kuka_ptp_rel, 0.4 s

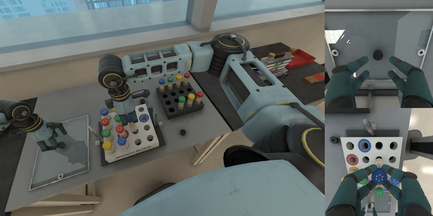R joints 91 27 -92 105 -90 88 86, 419 -41 175, 0 0 -100, -99 13 0, 8, tips 19 -11 130, 19 13 130, -19 12 130, -19 -10 130. L joints 95 46 -118 84 -84 66 28, 523 271 68, 0 0 -100, 99 -15 0, 43, tips 19 29 131, 19 -30 131, -19 -30 131, -19 30 131. Torso joints 739. Base. Camera 120 -32 610, 53 -27 -81, -45 -89 0

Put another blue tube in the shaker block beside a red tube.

R: PTP_REL {A1 -3.63, A2 -0.51, A3 -3.71, A4 -1.28, A5 -4.44, A6 -4.36, A7 -0.21}
R: GRIP(0.0)
L: PTP_REL {A1 0.02, A2 0.03, A3 -0.01, A4 0.06, A5 -0.02, A6 0.00, A7 0.03}
L: GRIP(43.5)
